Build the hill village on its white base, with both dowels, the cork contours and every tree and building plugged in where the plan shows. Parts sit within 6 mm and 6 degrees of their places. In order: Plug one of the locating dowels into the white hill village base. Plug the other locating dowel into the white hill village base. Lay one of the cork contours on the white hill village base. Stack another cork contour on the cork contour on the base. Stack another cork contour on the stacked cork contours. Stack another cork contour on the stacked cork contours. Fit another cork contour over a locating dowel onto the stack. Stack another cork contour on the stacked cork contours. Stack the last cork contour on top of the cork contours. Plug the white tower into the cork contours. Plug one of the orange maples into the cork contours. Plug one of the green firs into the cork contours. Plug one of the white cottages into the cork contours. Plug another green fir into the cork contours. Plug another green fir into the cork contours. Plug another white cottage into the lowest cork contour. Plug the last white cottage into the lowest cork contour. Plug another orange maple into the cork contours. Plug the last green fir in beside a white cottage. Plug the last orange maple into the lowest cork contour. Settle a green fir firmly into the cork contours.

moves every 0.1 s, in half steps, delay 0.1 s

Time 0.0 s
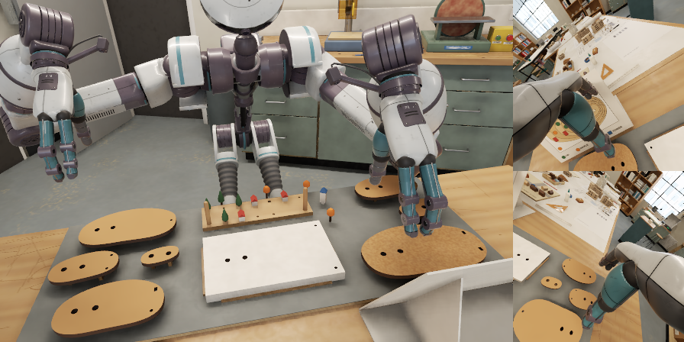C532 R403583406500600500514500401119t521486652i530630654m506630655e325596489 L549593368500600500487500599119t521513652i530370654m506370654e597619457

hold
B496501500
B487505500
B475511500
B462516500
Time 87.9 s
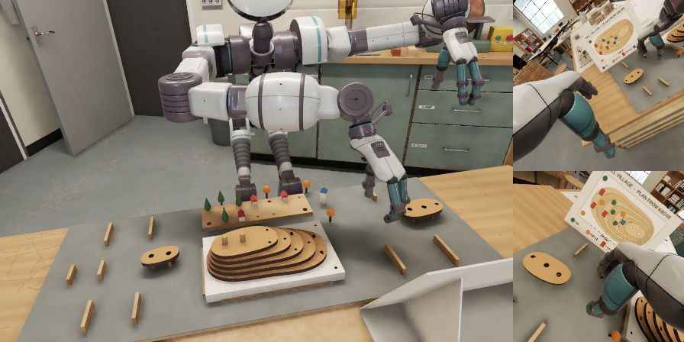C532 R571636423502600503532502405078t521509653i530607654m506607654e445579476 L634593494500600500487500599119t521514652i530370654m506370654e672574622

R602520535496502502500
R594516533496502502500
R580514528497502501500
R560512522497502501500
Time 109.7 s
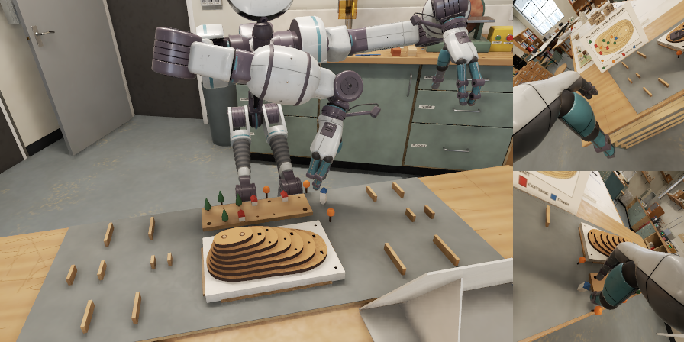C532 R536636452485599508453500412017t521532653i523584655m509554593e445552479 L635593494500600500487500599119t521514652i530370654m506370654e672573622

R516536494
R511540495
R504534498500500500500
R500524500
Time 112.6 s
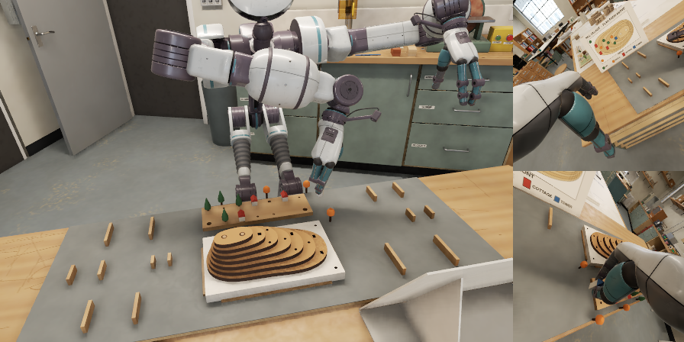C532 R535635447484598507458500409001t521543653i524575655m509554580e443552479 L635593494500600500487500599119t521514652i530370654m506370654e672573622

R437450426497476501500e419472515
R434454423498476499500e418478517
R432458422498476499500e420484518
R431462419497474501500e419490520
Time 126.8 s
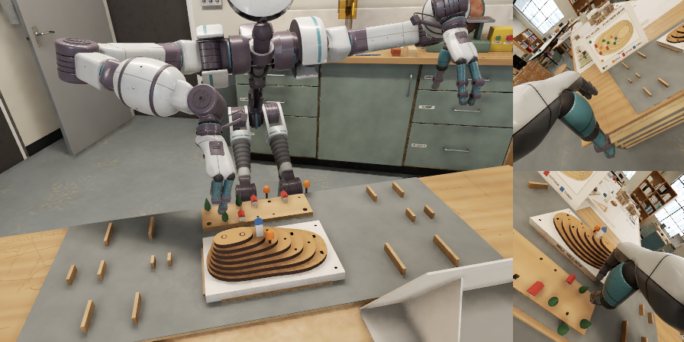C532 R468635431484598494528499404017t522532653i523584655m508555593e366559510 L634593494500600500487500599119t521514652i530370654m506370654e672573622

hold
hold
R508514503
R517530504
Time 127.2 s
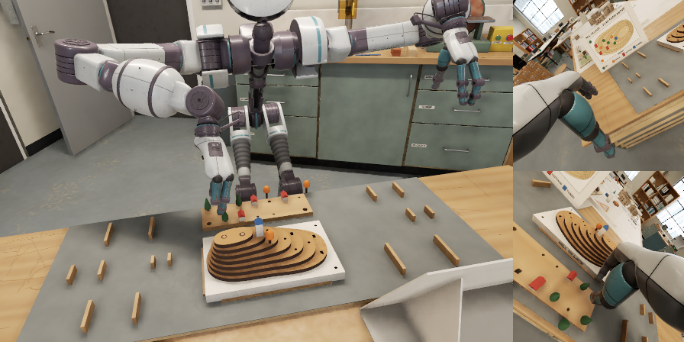C532 R467636432483598494528499404017t522532653i523584655m508555593e365560511 L635593494500600500487500599119t521514652i530370654m506370654e672574622

R517544504
R511546502
R504538501
R502528501
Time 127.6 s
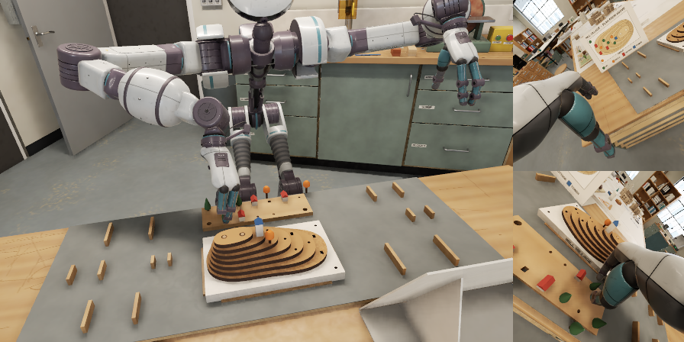C532 R470645433483598495528500404017t522532653i523584655m508555593e368563508 L635593494500600500487500599119t521514652i530370654m506370654e672574622

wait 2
R500502500
hold
Rt500502500i500497500
Rt500505500i500493500
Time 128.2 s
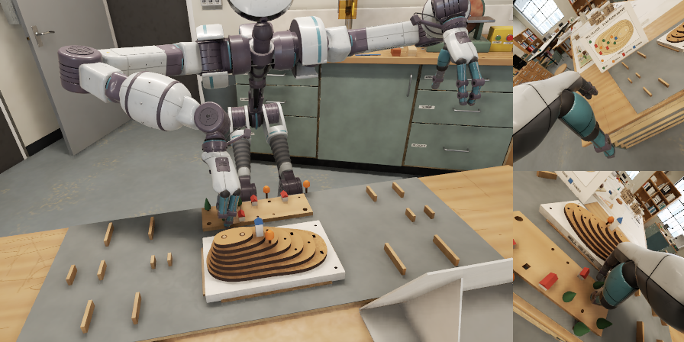C532 R470647433483598495529500404017t521532653i523584655m508555593e368565507 L634593494500600500487500599119t521514652i530370654m506370654e672574622

hold
Rt500505500i500493500
Rt501505500i501493500
Rt501505500i501493500
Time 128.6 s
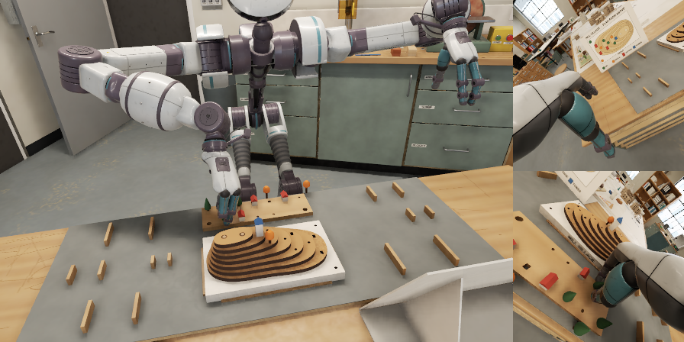C532 R470647433483598495529500404009t521536654i523576655m508555593e368565507 L634593494500600500487500599119t521514652i530370654m506370654e672574622

Rt500506500i500498500
Rt500506500i500499499
Rt501504499i501493498
Rt501507498i502489497m500500497
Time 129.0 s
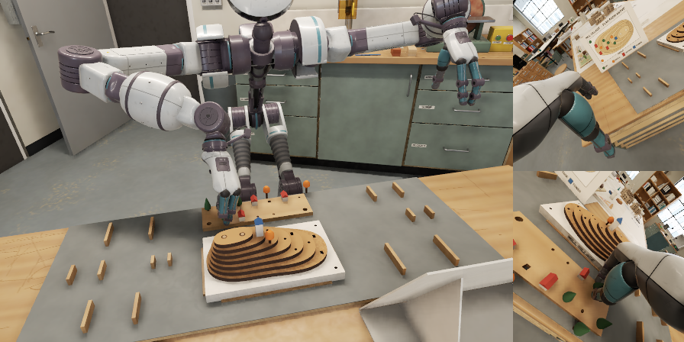C532 R470647433483598495529500404005t521539654i524575656m508555593e368565507 L634593494500600500487500599119t521514652i530370654m506370654e672574622

R498504499t502510496i502486496m500499496
hold
Rm500500496
Rm500500496
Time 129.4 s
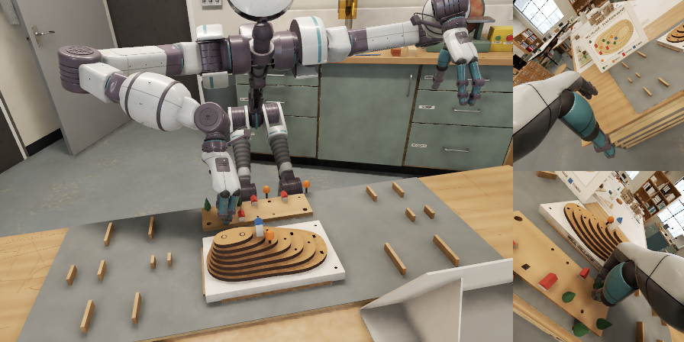C532 R470647433483598495529500404004t521539653i524573655m508554589e368565507 L635593494500600500487500599119t521514652i530370654m506370654e672574622

Rm500500496
Rm500500496
hold
R499498502m500500496
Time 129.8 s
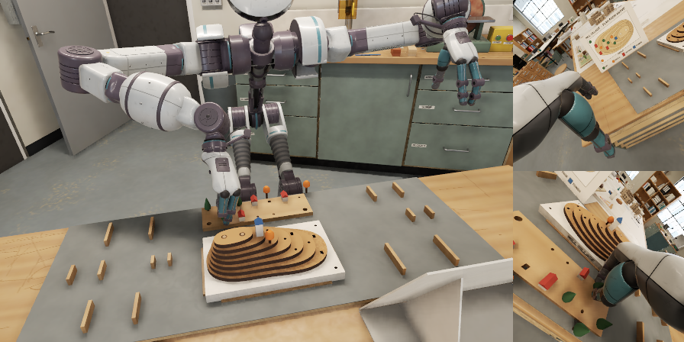C532 R470647433483598495529500404004t521539653i524573655m508554584e368565507 L635593494500600500487500599119t521514652i530370654m506370654e672574622

R499484502e501486503
R503464499500498500500m500500497
R516442487500494500500m500501497
R530432470502488501500t501508498i502490497
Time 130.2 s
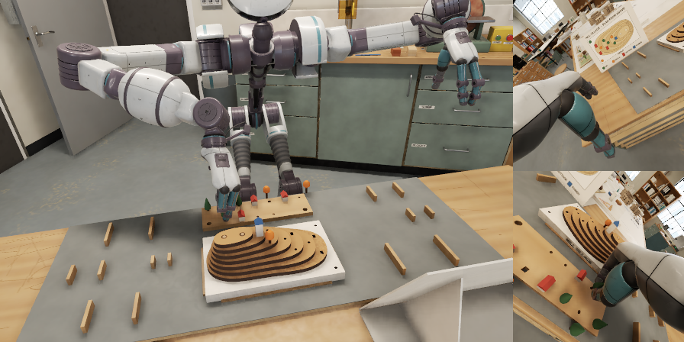C532 R470643432483598494529499404004t521539653i524572655m508555580e368562508 L634593494500600500487500599119t521514652i530370654m506370654e672573622

R547432452502482501500t501506499i501493498m500501499
R560438440502476501500t501505499i501494498m500500502e550468469
R566446436502474501500t501506499i501493498m500500503e561468464
R568448432502474501500t501508499i501492498
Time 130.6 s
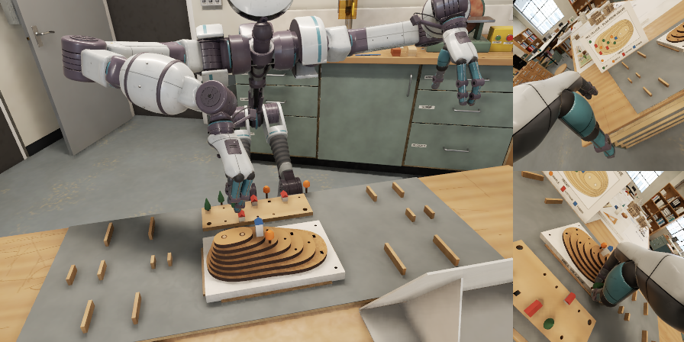C532 R481629422483598494543501410005t521538653i524572655m508555580e375556503 L634593494500600500487500599119t521514652i530370654m506370654e672573622

R568456432503472499500t501509498i501491497m501500500
R565468433501472498500t501510498i501490497m500500498
R554494445500478500500i502489497
R539516461500486500500t502511497i502488497
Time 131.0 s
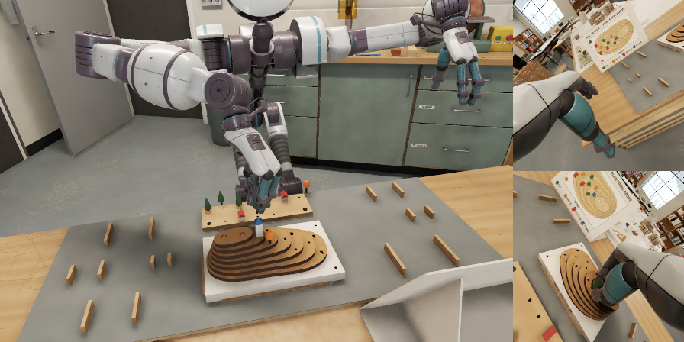C532 R494621408484598492559504420005t521539653i524572655m509555580e388553495 L634593494500600500487500599119t521514652i530370654m506370654e672574622

R519530479498492499500
R505530493e503512495
R497520501t502509498i502489497m500501499e501502498
Rt501506498i501492497
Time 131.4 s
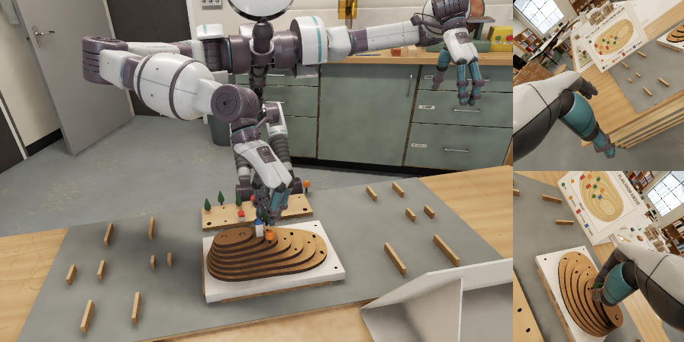C532 R498627404484598492563504423004t521539653i524572656m509555579e394556491 L634593494500600500487500599119t521514652i530370654m506370654e672573622

Rt501505499i500494498m500500501
Rm500499503
Rm500499504
R500504500498500499500i501494498
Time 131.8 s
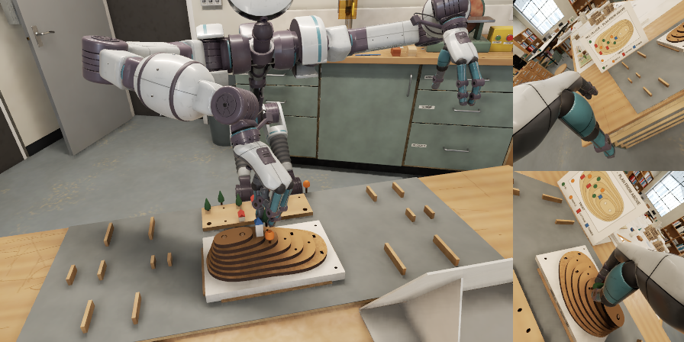C532 R498627404484598491563503423005t521538653i524572656m509555581e394556491 L635593494500600500487500599119t521514652i530370654m506370654e672573622

R503508499497500498500
R503512499
R500512500
R500512500
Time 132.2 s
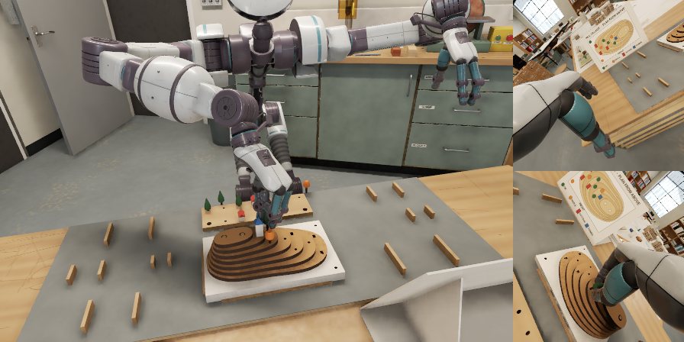C532 R499629404485598490563502423005t521538653i524572655m509555583e393557491 L634593494500600500487500599119t521514652i530370654m506370654e672573622

R500510500
hold
hold
R500500500
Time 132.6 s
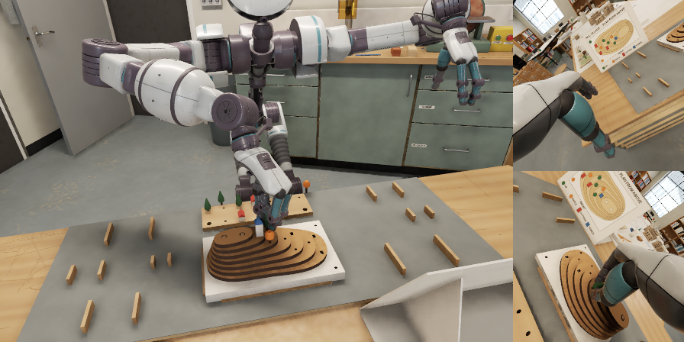C532 R498631404485598490563501423005t521538653i524572655m509555583e393558491 L634593494500600500487500599119t521514652i530370654m506370654e672573622

hold
Rt501505499i500496499m500500501
R500502500t500502500i500499500
R500504500t500499500i500501500m500500499
R500506500m500500499
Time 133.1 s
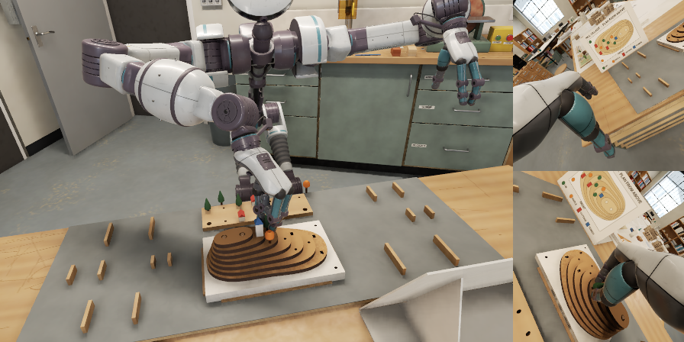C532 R498631404485598490563501423006t521538654i524573656m509555583e393558491 L634593494500600500487500599119t521514652i530370654m506370654e672573622

Rt500499500
R500502500t500499500i500501500
Rt500497500i499503500
Rt501493499i499509499m500500503
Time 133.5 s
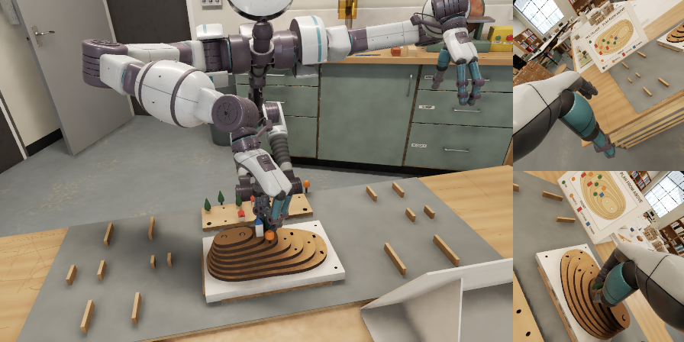C532 R498632404485598490563501423008t521536654i524574656m509555583e393558491 L634593494500600500487500599119t521514652i530370654m506370654e672573622

Rt501495499m500501504
Rt500498500m500502505
Rt500502500i500502500m500500503
Rt500503500m500500503
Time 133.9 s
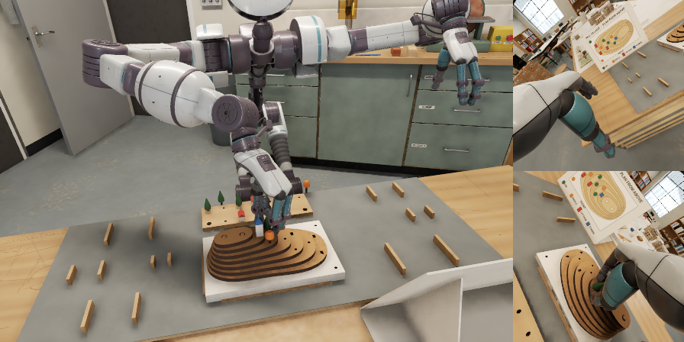C532 R498632404485598490563501423018t521531653i523582655m509556587e393558491 L634593494500600500487500599119t521514652i530370654m506370654e672573622

R500498500t500499500i499502500
R500482500t500497500i499504500m500500503
R499460502500502500500
R494440508500506500500t500498500
R486436520500512500500m500499501
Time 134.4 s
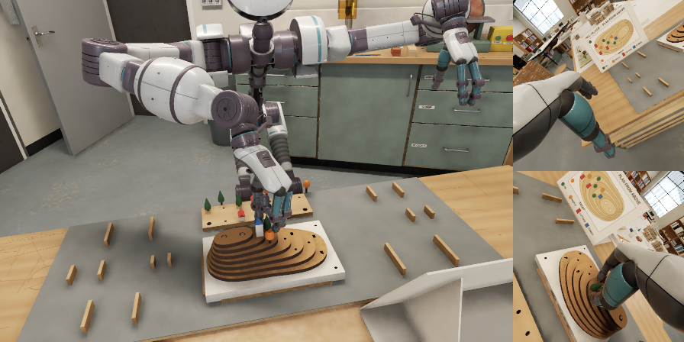C532 R498628404485598490563501422020t521530653i522586655m509556591e393557491 L634593494500600500487500599119t521514652i530370654m506370654e672573622

R475464541500522500500m500499501e475468522
R464500560500532500500m500499501
R457528567500538500500m500499501
R457536567500540500500
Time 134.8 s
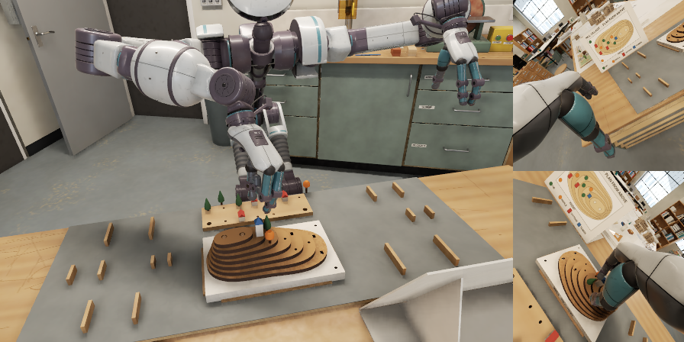C532 R494620412484598492551501414021t521530653i522586655m509555592e388551496 L635593494500600500487500599119t521514652i530370654m506370654e672573622

R457548567500540500500
R458554568499538502500
R463558562501534503500e484514506
R468558551502528501500e491510503
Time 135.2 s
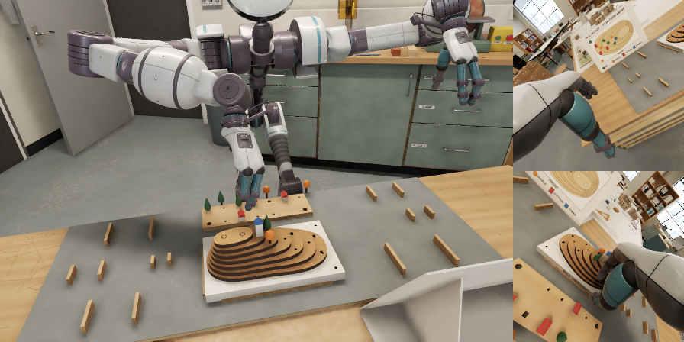C532 R485629426484599495524499403020t521530653i522586655m509554593e381553500 L634593494500600500487500599119t521514652i530370654m506370654e672573622

R477554533502520501500e499514497
R488544518502512501500
R497526508
hold
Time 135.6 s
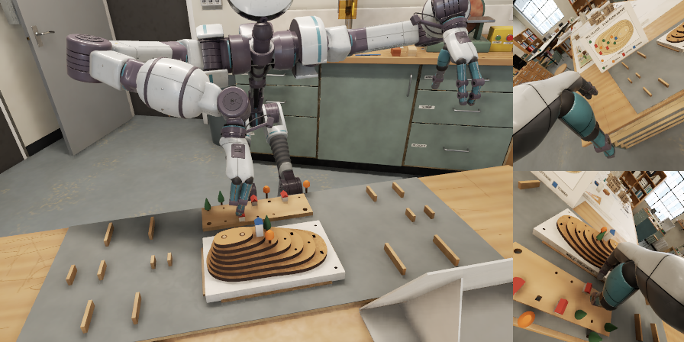C532 R480640434483599498509499400020t521530653i522586655m509554593e380556500 L634593494500600500487500599119t521514652i530370654m506370654e672573622

hold
hold
R504510501499500502500
R509522501
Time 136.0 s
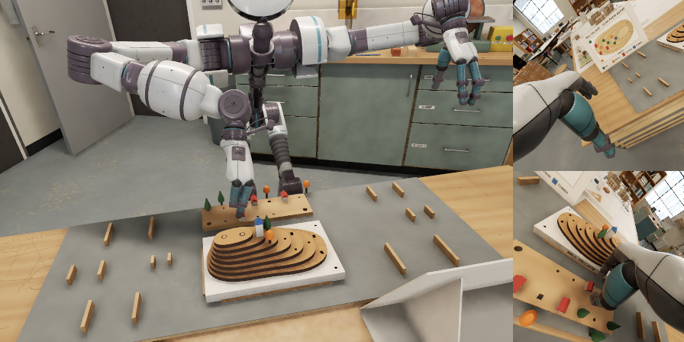C532 R480641434483599498509500400020t521530653i522586655m509554593e380557500 L634593494500600500487500599119t521514652i530370654m506370654e672573622

R506526502
R503520499
R500512500
hold
